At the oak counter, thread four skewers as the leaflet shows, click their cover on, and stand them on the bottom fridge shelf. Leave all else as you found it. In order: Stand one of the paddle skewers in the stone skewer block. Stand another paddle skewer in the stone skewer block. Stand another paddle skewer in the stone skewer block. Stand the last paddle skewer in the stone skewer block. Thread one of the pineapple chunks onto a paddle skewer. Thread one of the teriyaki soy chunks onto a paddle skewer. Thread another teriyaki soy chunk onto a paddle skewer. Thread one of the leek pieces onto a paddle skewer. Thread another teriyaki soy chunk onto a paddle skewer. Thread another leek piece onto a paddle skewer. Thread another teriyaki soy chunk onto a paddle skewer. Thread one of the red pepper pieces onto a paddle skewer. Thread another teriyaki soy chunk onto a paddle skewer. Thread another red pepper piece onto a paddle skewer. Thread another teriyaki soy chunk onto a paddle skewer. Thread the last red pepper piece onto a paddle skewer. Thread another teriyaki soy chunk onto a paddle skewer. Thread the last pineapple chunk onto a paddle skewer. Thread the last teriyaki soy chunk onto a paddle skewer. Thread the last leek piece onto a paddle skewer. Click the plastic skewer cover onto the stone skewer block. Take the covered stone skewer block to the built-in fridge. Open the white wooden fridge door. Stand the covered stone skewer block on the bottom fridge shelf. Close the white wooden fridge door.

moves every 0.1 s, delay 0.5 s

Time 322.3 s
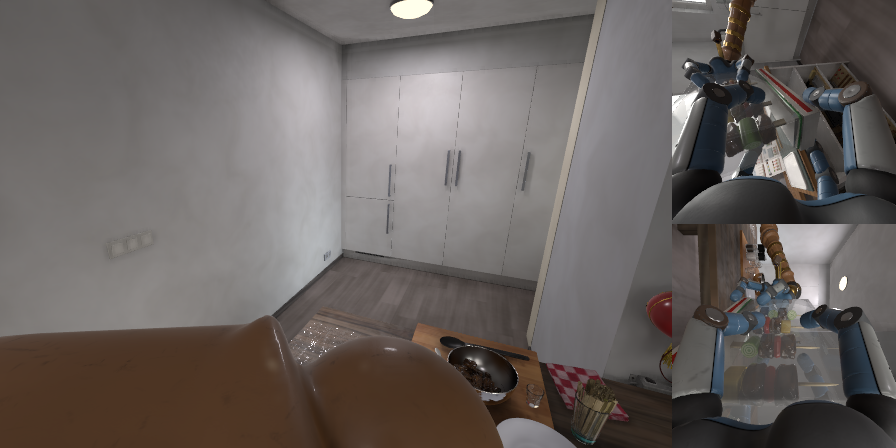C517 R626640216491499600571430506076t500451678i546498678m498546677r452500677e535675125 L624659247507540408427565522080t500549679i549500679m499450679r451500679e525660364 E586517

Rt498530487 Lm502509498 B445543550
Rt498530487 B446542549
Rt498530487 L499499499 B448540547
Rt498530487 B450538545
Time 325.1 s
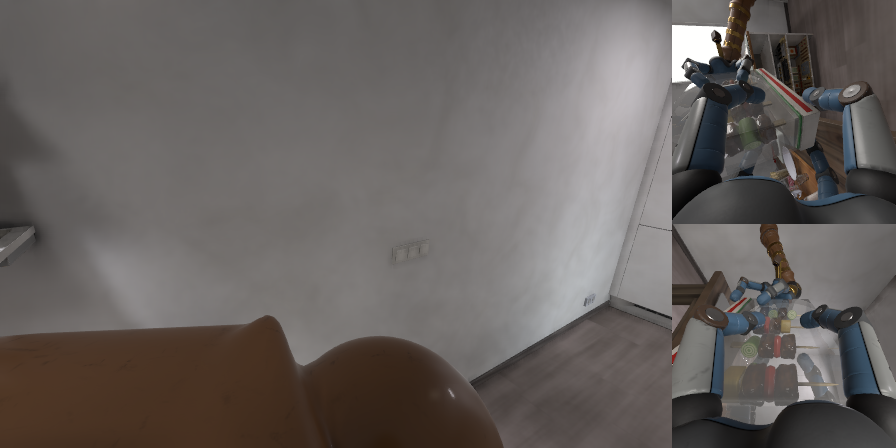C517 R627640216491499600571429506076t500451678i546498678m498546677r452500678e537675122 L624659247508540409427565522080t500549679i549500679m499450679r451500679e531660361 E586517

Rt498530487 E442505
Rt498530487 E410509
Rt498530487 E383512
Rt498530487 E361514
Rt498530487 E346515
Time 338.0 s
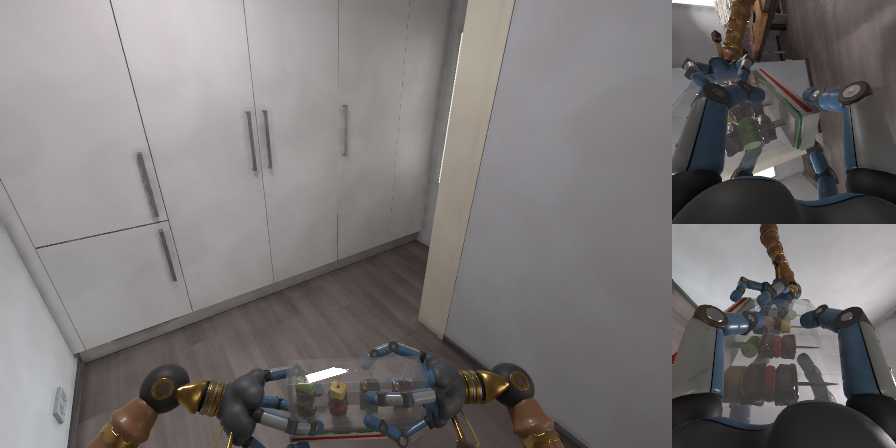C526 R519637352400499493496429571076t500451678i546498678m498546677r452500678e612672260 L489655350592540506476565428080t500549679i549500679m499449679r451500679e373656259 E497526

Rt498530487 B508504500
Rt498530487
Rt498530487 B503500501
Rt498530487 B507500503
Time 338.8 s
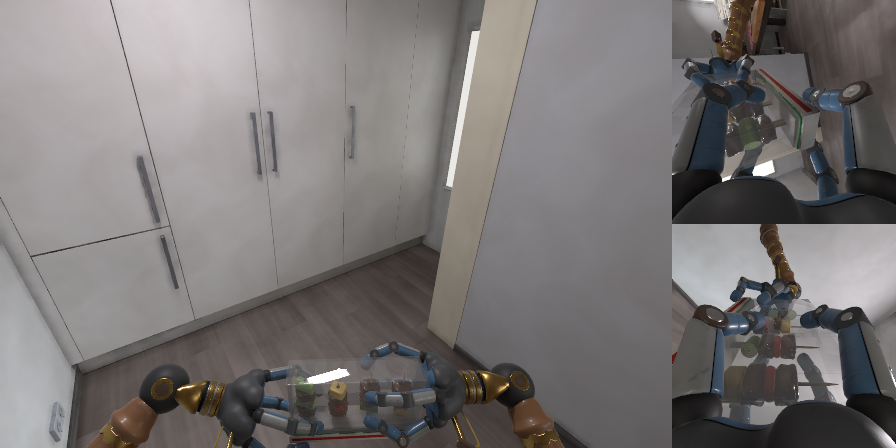C526 R519637352400499493496429571076t500451678i546498678m498546677r452500678e612672260 L489655350592540506476565428080t500549679i549500679m499449679r451500679e373656259 E497526

Rt498530487 B529501513
Rt498530487 B532501515
Rt498530487 B536501517
Rt498530487 B540502519
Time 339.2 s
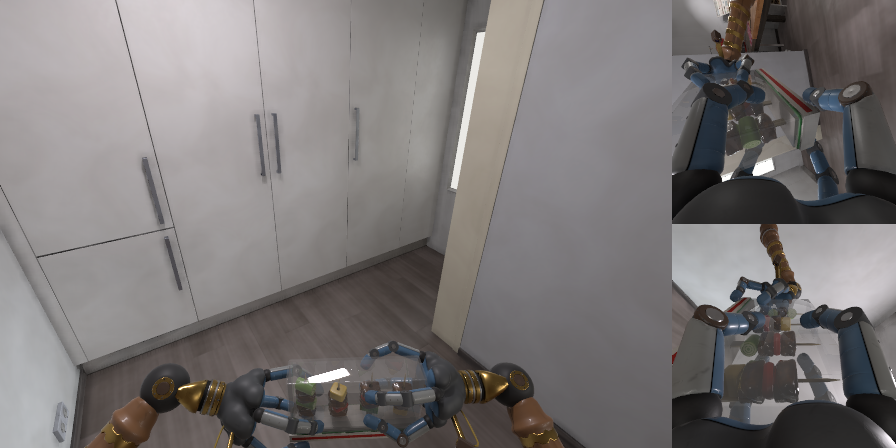C525 R519637353400499493496429571076t500451678i546498678m498546677r452500678e611672263 L488655351592540506476565428080t500549679i549500679m499449679r451500679e372656261 E497526

Rt498530487 B543502520
Rt498530487 B546502522
Rt498530487 B549502523
Rt498530487 B551502524
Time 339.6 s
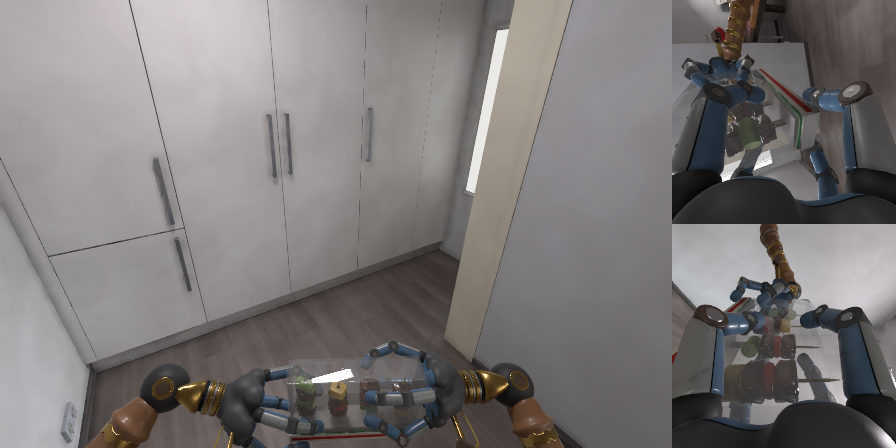C526 R519637352400499493496429571076t500451678i546498678m498546677r452500678e612672261 L488655350592540506476565428080t500549679i549500679m499449679r451500679e373656260 E497526

Rt498530487 B552502524
Rt498530487 B554503525
Rt498530487 B556503526
Rt498530487 B557503526
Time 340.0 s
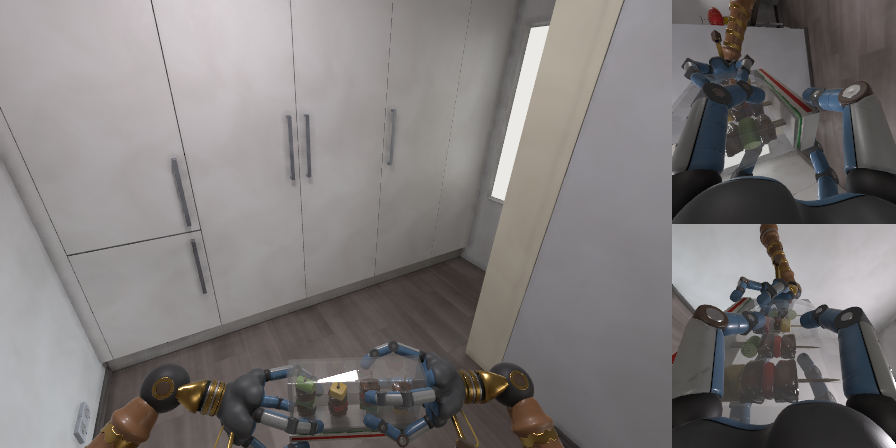C526 R519637352400499493496429571076t500451678i546498678m498546677r452500678e612672261 L488655350592540506476565428080t500549679i549500679m499449679r451500679e373656260 E497526

Rt498530487 B557503527
Rt498530487 B557503527
Rt498530487 B557503527
Rt498530487 B557503526
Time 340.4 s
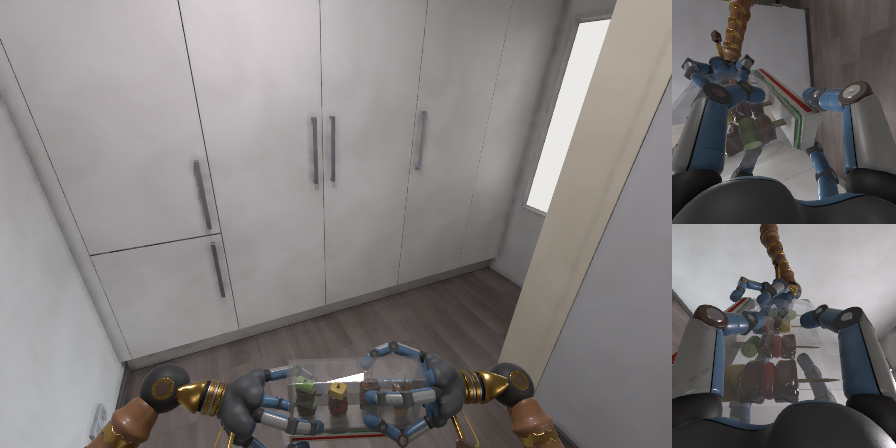C526 R519637352400499493496429571076t500451678i546498678m498546677r452500678e611672261 L488655350592540506476565428080t500549679i549500679m499449679r451500679e372656260 E497526

Rt498530487 B556503526
Rt498530487 B555502526
Rt498530487 B553502525
Rt498530487 B552502524
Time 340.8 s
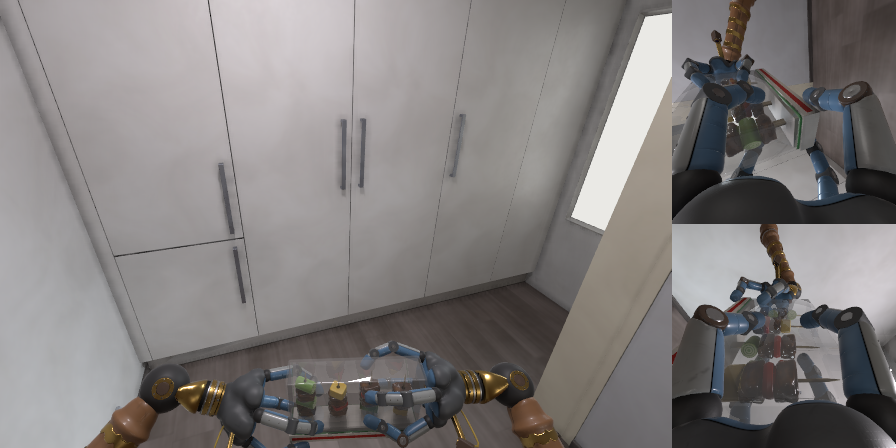C526 R519637352400499493496429571076t500451678i546498678m498546677r452500678e612672261 L488655350592540506476565428080t500549679i549500679m499449679r451500679e373656260 E497526

Rt498530487 B549503523
Rt498530487 B547502522
Rt498530487 B544502520
Rt498530487 B541502519
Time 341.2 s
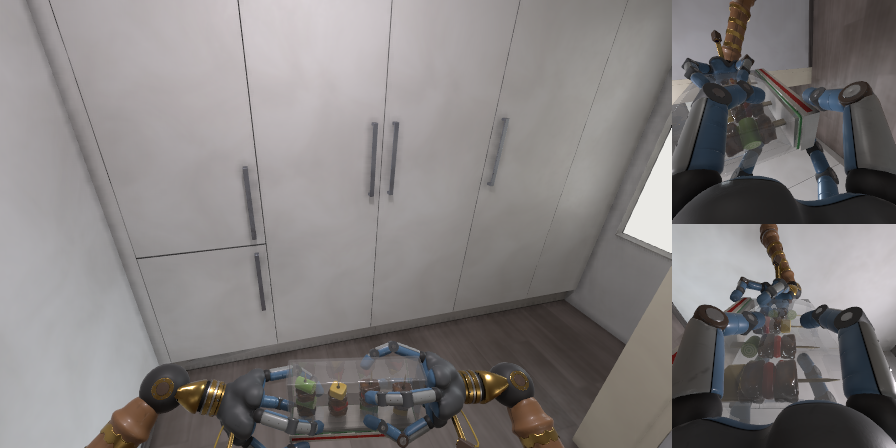C526 R519637352400499493496429571076t500451678i546498678m498546677r452500678e611672264 L489655350592540506476565428080t500549679i549500679m499449679r451500679e372656261 E497526

Rt498530487 Li492498498m501509498r508501498 B538502518
Rt498530487 B534501516
Rt498530487 B530501514
Rt498530487 B527501512
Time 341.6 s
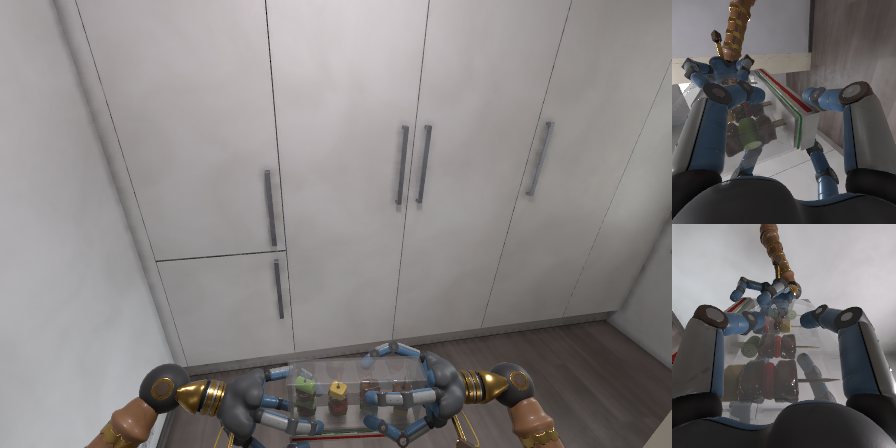C526 R519637352400499493496429571076t500451678i546498678m498546677r452500678e612672260 L489655350592540506476565428080t500549679i549500679m499449679r451500679e373656259 E497526

Rt498530487 B523501511
Rt498530487 B518500509
Rt498530487 B514500506
Rt498530487 B509500504
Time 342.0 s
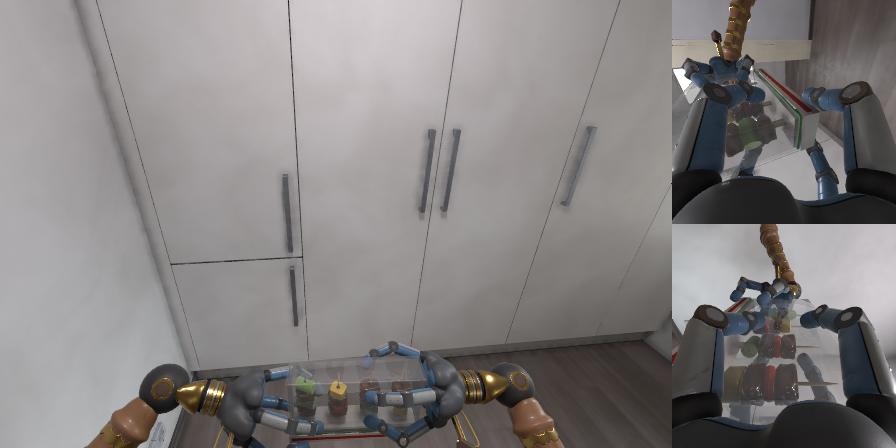C526 R519637352400499493496429571076t500451678i546498678m498546677r452500678e612672260 L489655350592540506476565428080t500549679i549500679m499449679r451500679e373656259 E497526

Rt498530487 B505500502
Rt498530487
Rt498530487
Rt498530487
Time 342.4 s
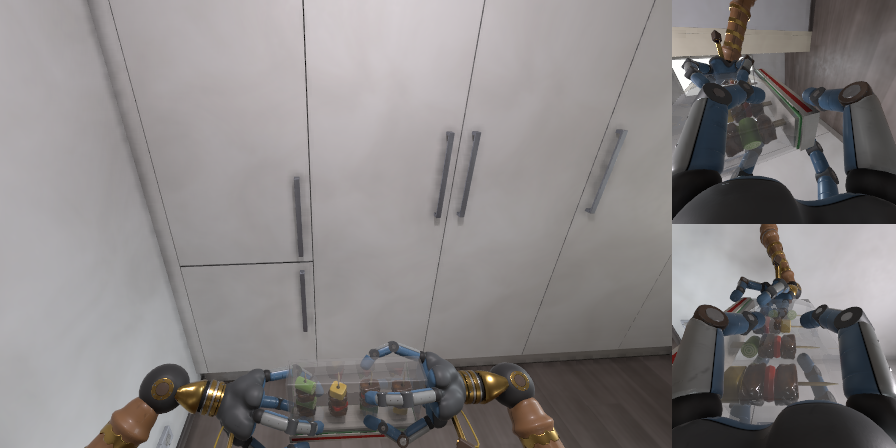C526 R519637352400499493496429571076t500451678i546498678m498546677r452500678e612672260 L489655350592540506476565428080t500549679i549500679m499449679r451500679e373656259 E497526

Rt498530487
Rt498530487
Rt498530487
Rt498530487
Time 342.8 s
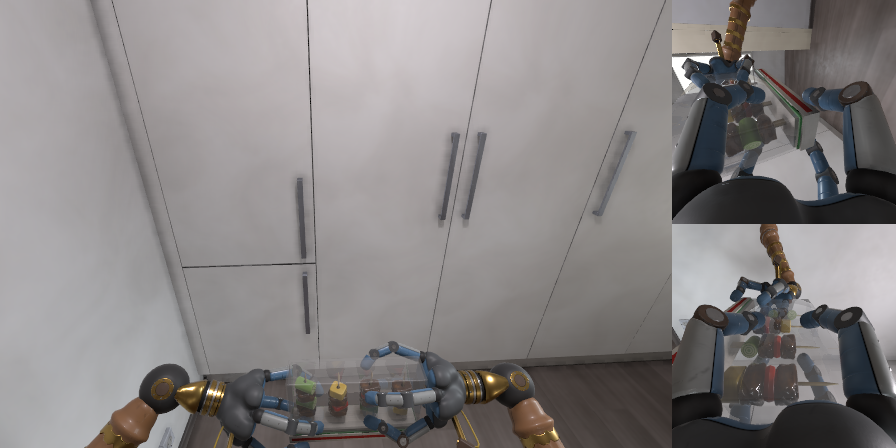C526 R519637352400499493496429571076t500451678i546498678m498546677r452500678e612672260 L489655350592540506476565428080t500549679i549500679m499449679r451500679e373656259 E497526

Rt498530487
Rt498530487
Rt498530487
Rt498530487 B501499501
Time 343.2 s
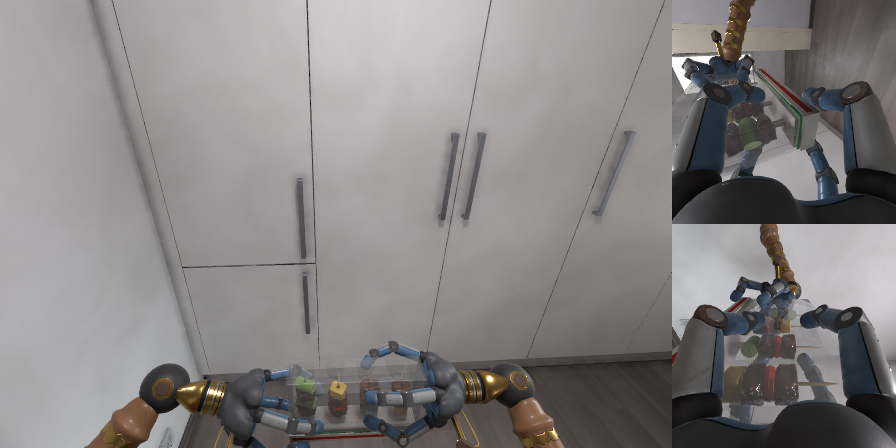C526 R519637352400499493496429571076t500451678i546498678m498546677r452500678e612672261 L489655350592540506476565428080t500549679i549500679m499449679r451500679e373656260 E497526

Rt498530487 B505495505
Rt498530487 B511490510
Rt498530487 B516485515
Rt498530487 B522481519
Rt498530487 B527476524
Rt498530487 B532472529
Rt498530487 B536469534
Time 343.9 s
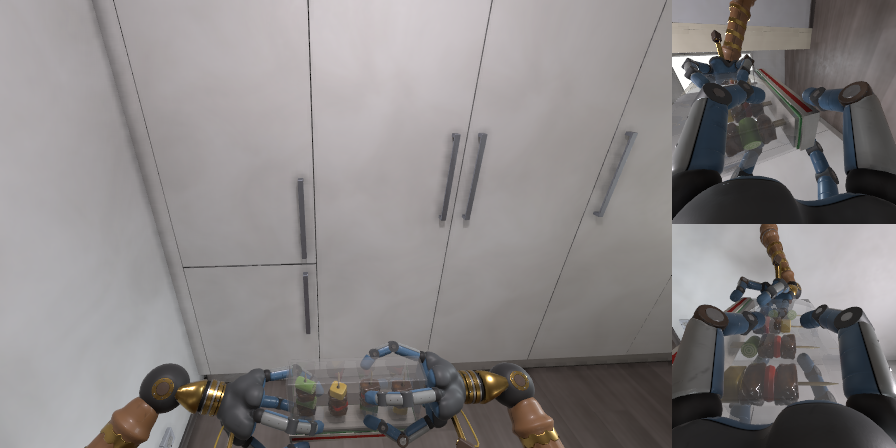C525 R519637352400499493496429571076t500451678i546498678m498546677r452500678e612672261 L489655350592540506476565428080t500549679i549500679m499449679r451500679e373656261 E497526

Rt498530487 Lm503509498r508503498 B541466537
Rt498530487 B545462540
Rt498530487 B548459543
Rt498530487 B550458545
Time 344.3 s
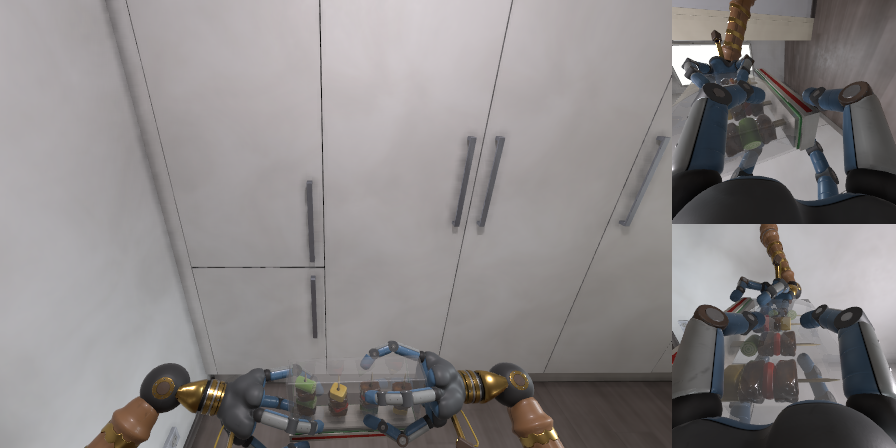C525 R519637353400499494496429571076t500451678i546498678m498546677r452500678e612672262 L489655351592540506476565428080t500549679i549500679m499449679r451500679e373656261 E497526

Rt498530487 B552456547
Rt498530487 B553455549
Rt498530487 B554454549
Rt498530487 B555454549
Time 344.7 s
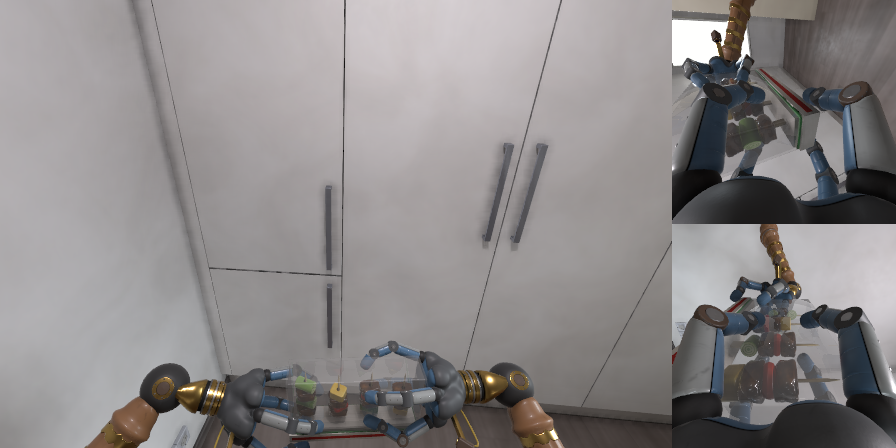C525 R519637353400499493496429571076t500451678i546498678m498546677r452500678e612672262 L489655351592540506476565428080t500549679i549500679m499449679r451500679e373656261 E497526

Rt498530487 B555455549
Rt498530487 B553456548
Rt498530487 B551457546
Rt498530487 B549458544
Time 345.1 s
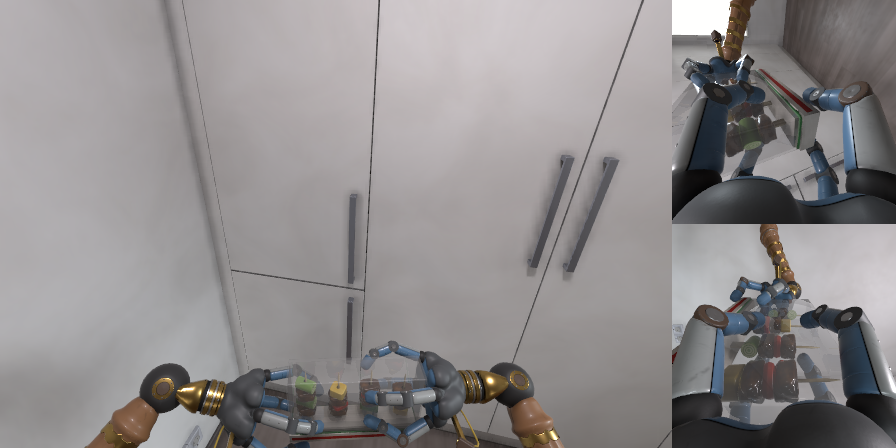C526 R519637352400499493496429571076t500451678i546498678m498546677r452500678e612672261 L488655350592540506476565428080t500549679i549500679m499449679r451500679e373656260 E497526

Rt498530487 B546461542
Rt498530487r539480479 B542464539
Rt498530487 B538467535
Rt498530487 B534470531
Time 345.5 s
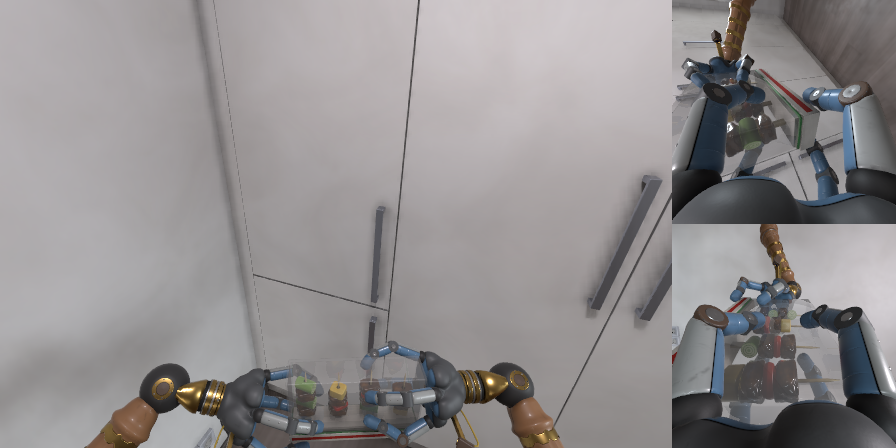C526 R519637352400499493496430571076t500451678i546498678m498546677r452500678e611672261 L488656350592540506476565428080t500549679i549500679m499449679r451500679e372656260 E497526

Rt498530487 B529474527
Rt498530487 B524479522
Rt498530487 B519483517
Rt498530487 B514488513
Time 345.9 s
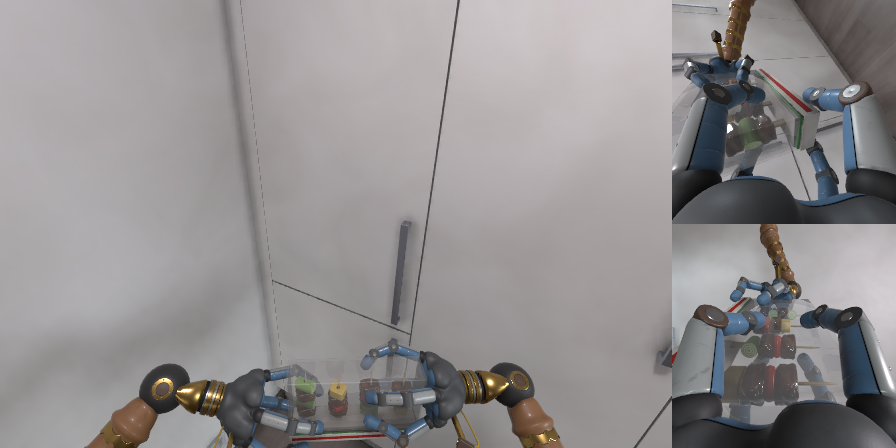C526 R519637352400499493496429571076t500451678i546498678m498546677r452500677e611672260 L488655350592540506476565428080t500549679i549500679m499449679r451500679e372656259 E497526

Rt498530487 B508493508
Rt498530487
Rt498530487
Rt498530487
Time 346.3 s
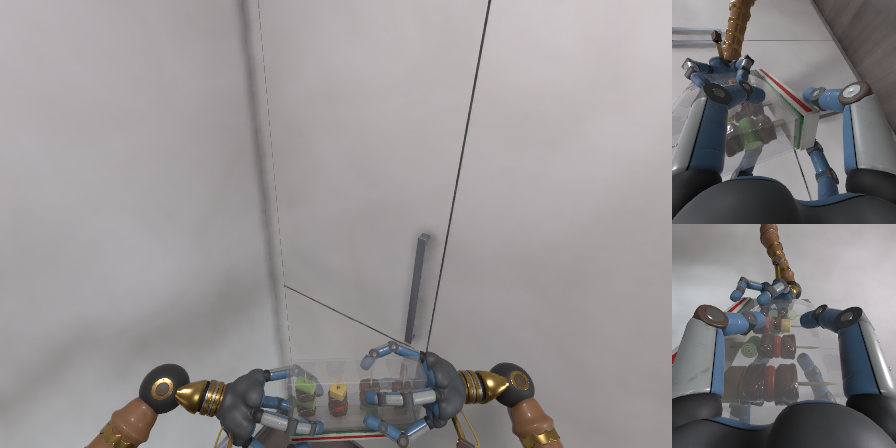C526 R519637352400499493496429571076t500451678i546498678m498546677r452500677e611672260 L488655350592540506476565428080t500549679i549500679m499449679r451500679e372656259 E497526

Rt498530487
Rt498530487
Rt498530487
Rt498530487
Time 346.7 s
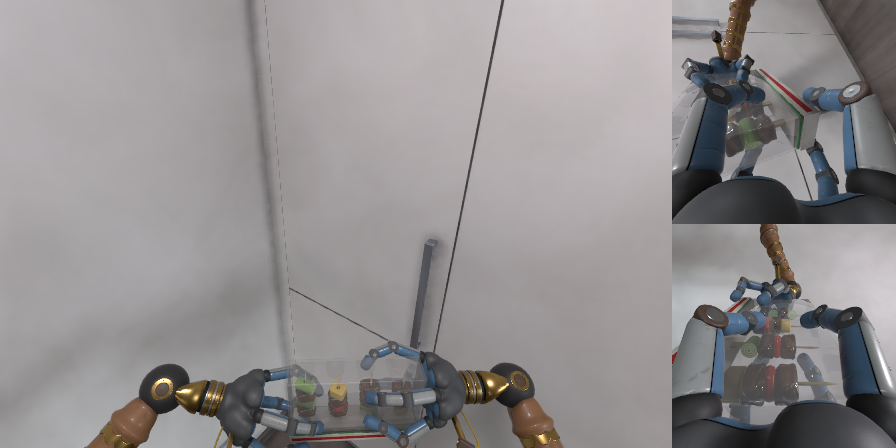C526 R519637352400499493496429571076t500451678i546498678m498546677r452500677e611672260 L488655349592540506476565428080t500549679i549500679m499449679r451500679e372656259 E497526

Rt498530487
Rt498530487
Rt498530487
Rt498530487 Lt500496500i495499499m501506499r505501499
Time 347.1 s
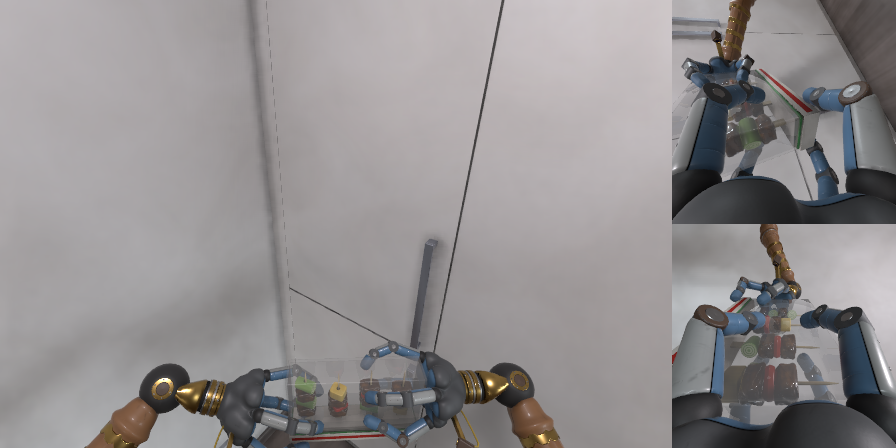C526 R519637352400499493496429571076t500451678i546498678m498546677r452500677e612672261 L489655350592540506476565428080t500549679i549500679m499449679r451500679e373656260 E497526

Rt498530487 Lt500499500i499500500m500501500r501500500
Rt498530487 Lt500501500i501500500m500499500r499500500
Rt498530487 Li502500500m500498500r499500500
Rt498530487 Lt500502500i502499500m501498500r498500500
Rt498530487 Lt500502500i503499500m501497500r498500500
Rt498530487 Lt500507500i507499500m501494500r493500500
Rt498530487 Lt500512500i512500500m501489500r489500500
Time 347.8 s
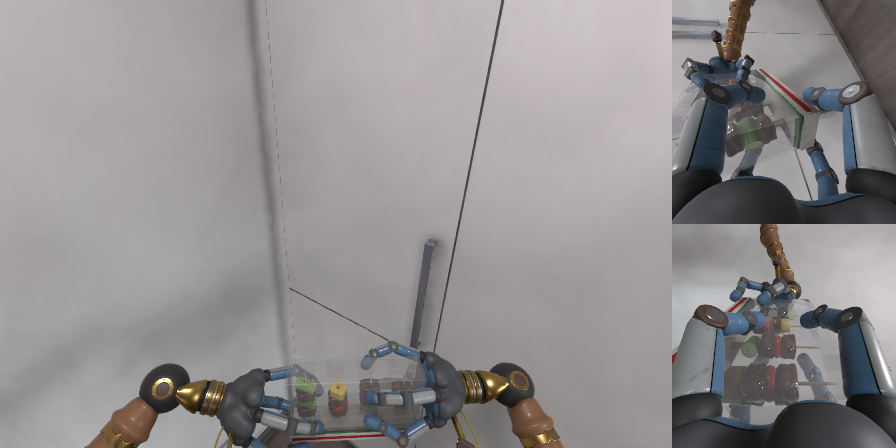C526 R519637352400499493496429571076t500451678i546498678m498546677r452500677e612672261 L488655350592540506476565428083t500551679i550501679m499448680r449500679e373656260 E497526

Rt498530487 Lt500515500i515500500m500486500r484500500
Rt498530487 Lt500512499i513500499m500488499
Rt498530487
Rt498530487 Li504500500
R500497498500500502500t498530487 Lt500501500
Rt498530487
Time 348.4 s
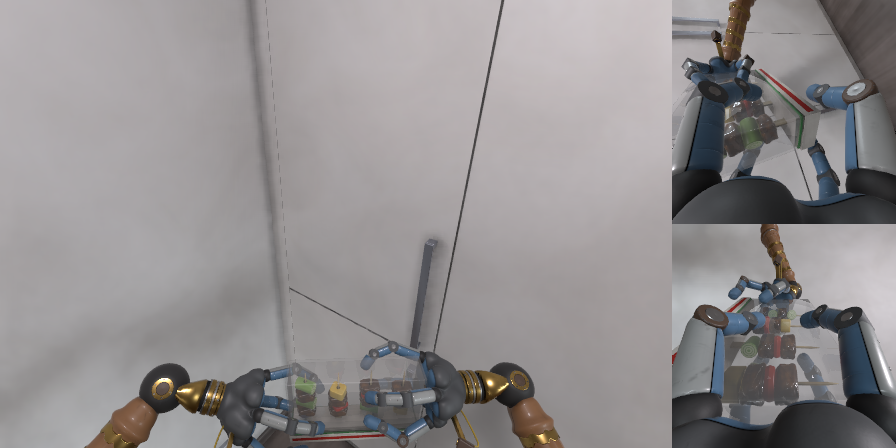C526 R519637352400500493496429571076t500451678i546498678m498546677r452500677e612672261 L489655350592540506476565428096t500558679i557500679m500442680r443500679e373656260 E497526

Rt498530487 L497498499
R500497499t498530487 L489494498
Rt498530487 L479490497
Rt498530487 L468486497
